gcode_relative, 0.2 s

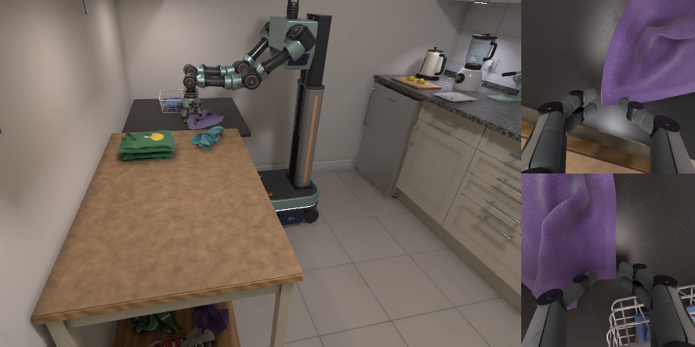R 617 -114 3, 3 4 -100, 98 -20 2, 30, tips 0 -24 146, 12 23 147, -12 23 147. L 633 101 3, 3 -5 -100, -96 -27 -2, 30, tips 0 24 146, 12 -23 147, -12 -23 147. Base. Camera 723 1762 632, -26 -83 -50, -96 27 5

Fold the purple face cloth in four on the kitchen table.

T1 G91 G1 X-1.2 Y-0.5 Z-12.3 A0.3 B-0.1 C-0.5 S30.4
T2 G91 G1 X-0.4 Y0.2 Z-12.4 A0.0 B0.1 C1.2 S30.2
